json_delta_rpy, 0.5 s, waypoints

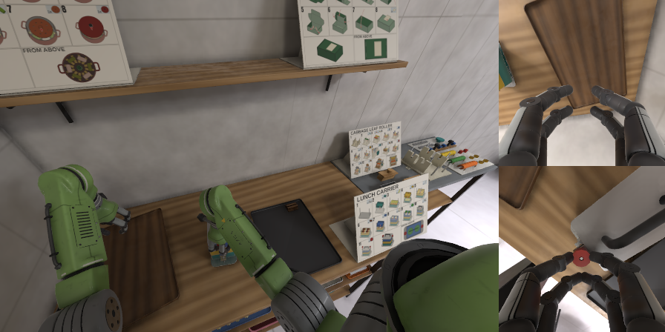R 457 -48 1017, 0 0 -100, 72 -69 0, 19, tips 18 -18 146, 18 17 146, -18 4 146, -18 -5 145. L 593 290 1110, 17 3 -99, 16 99 6, 27, tips 18 21 147, 18 -21 147, -18 -22 147, -18 22 147. Base. Camera 115 -26 1675, 72 -25 -65, -32 -95 0

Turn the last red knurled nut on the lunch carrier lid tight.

{"right": {"position": {"x": -3.1, "y": 3.2, "z": -2.0}, "rotation": {"roll": 0.2, "pitch": 0.0, "yaw": -17.8}, "grip": 0.03, "thumb": {"thumb_x": 0.3, "thumb_y": 32.9, "thumb_z": -19.2}, "index": {"index_x": 0.0, "index_y": -46.2, "index_z": -32.1}, "middle": {"middle_x": 0.0, "middle_y": -43.5, "middle_z": -37.9}, "ring": {"ring_x": 0.0, "ring_y": 40.9, "ring_z": -34.8}}, "left": {"position": {"x": -0.6, "y": 0.0, "z": 0.4}, "rotation": {"roll": -0.1, "pitch": 0.4, "yaw": 0.0}, "thumb": {"thumb_x": 0.0, "thumb_y": 0.6, "thumb_z": 0.1}, "index": {"index_x": 0.0, "index_y": -0.1, "index_z": 0.0}, "middle": {"middle_x": 0.0, "middle_y": -0.1, "middle_z": -0.1}, "ring": {"ring_x": 0.0, "ring_y": -0.2, "ring_z": 0.2}}, "base": {"forward": 0.1, "left": 0.2, "turn_left": 0.1}}
